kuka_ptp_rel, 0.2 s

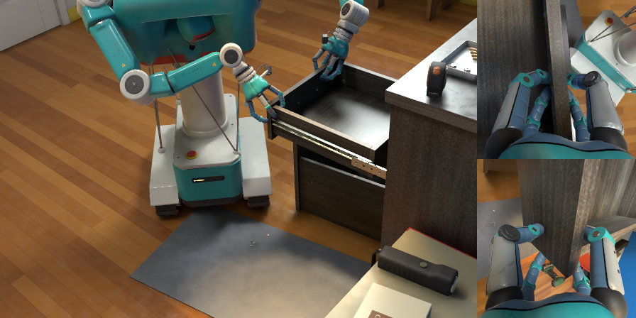R joints 73 -7 -65 89 24 -79 90, 377 236 512, 31 51 -80, 93 0 37, 37, tips 0 -32 123, 26 0 121, 0 18 121, -29 0 123. L joints -54 49 41 137 -76 59 -106, 201 407 524, 31 -53 -79, -13 -85 51, 20, tips 0 17 122, 16 0 123, 0 -16 123, -18 0 123. Torso joints 90. Camera 1903 156 1508, -80 -2 -60, 4 100 -9

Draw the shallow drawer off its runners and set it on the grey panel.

R: GRIP(14.5)
R: SET_thumb({thumb_x 0.0, thumb_y 14.0, thumb_z -9.6})
R: SET_index({index_x -16.5, index_y 0.0, index_z -13.8})
R: SET_middle({middle_x 0.0, middle_y -15.6, middle_z -15.3})
R: SET_ring({ring_x 17.4, ring_y 0.0, ring_z -16.0})
L: GRIP(5.2)
